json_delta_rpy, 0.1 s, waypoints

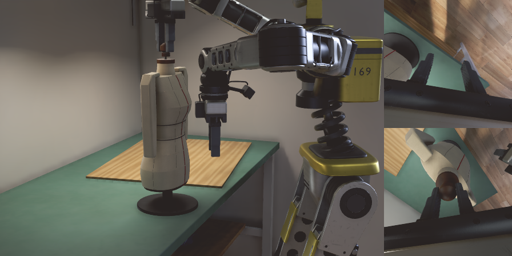R 435 14 435, 0 0 -100, -61 79 0, 28. L 320 200 206, 0 0 -100, 0 100 0, 52. Base. Camera 428 1486 524, -4 -98 -20, -100 4 0

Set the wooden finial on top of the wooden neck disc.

{"right": {"position": {"x": 0.7, "y": -0.9, "z": -1.8}, "rotation": {"roll": -0.3, "pitch": 0.0, "yaw": -0.8}, "grip": 0.17}, "left": {"position": {"x": 0.2, "y": -0.1, "z": -0.4}, "rotation": {"roll": 0.0, "pitch": 0.0, "yaw": 0.3}}, "base": {"forward": -0.3, "left": 0.0, "turn_left": 0.1}}
